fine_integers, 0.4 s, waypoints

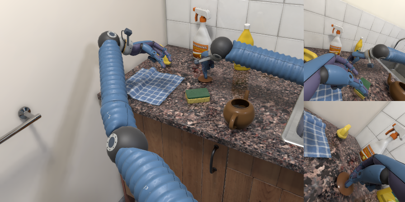R 1045 -24 32, 18 -1 -98, 98 -5 18, 0, tips 16 33 144, 15 61 143, 6 35 77, -9 33 62. L 946 186 181, -59 -63 -50, -73 68 0, 26, tips 16 -12 144, 15 -70 142, 6 -35 80, -9 -31 71. Camera -54 410 702, 81 -13 -57, -20 -98 -7
104461,-2352,3225,21843,20679,1827,0,1616,3338,14397,1475,6061,14258,628,3547,7740,-856,3273,6221,94606,18648,18124,8527,-19595,4925,2600,1586,-1159,14417,1501,-6972,14242,610,-3547,8011,-882,-3148,7062

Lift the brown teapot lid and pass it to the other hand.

103944,-2005,5984,21840,20830,1715,0,1558,4507,14297,1586,4945,13904,643,3530,7419,-857,3394,5861,94641,18673,18135,8591,-19602,4883,2417,1480,-1145,14384,1504,-6925,14229,630,-3435,8069,-886,-3106,7047
